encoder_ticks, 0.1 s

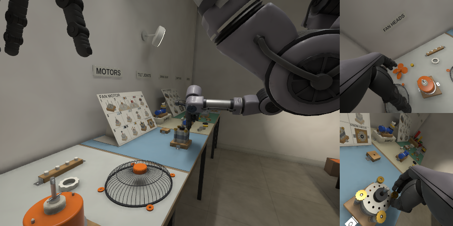R joints 8 24 79 -14 -85 87, 435 -552 104, 0 -1 -100, 2 -100 1, 20, tips 13 29 124, 22 63 125, 5 66 125, -12 43 56, -28 40 51. L joints 40 -20 98 -20 -101 -3, 602 157 394, 0 0 -100, -100 0 0, 96, tips 15 12 123, 26 -105 124, 5 -106 125, -16 -106 122, -40 -102 103. Torso joints 605. Base. Camera 406 342 360, 15 -97 -20, -99 -16 5
2138,2317,2947,1888,1085,3036,20,13,29,124,22,63,125,5,66,125,-12,43,56,-28,40,51,2507,1820,3164,1816,899,2016,96,15,12,123,26,-105,124,5,-106,125,-16,-106,122,-40,-102,103,605,0,0,2048

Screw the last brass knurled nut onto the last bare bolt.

2094,2342,2992,1926,1147,2959,22,14,28,124,22,64,125,5,65,126,-12,41,60,-28,39,54,2507,1819,3165,1816,899,2016,96,15,12,123,26,-105,124,5,-106,125,-16,-106,122,-40,-102,103,605,0,0,2048
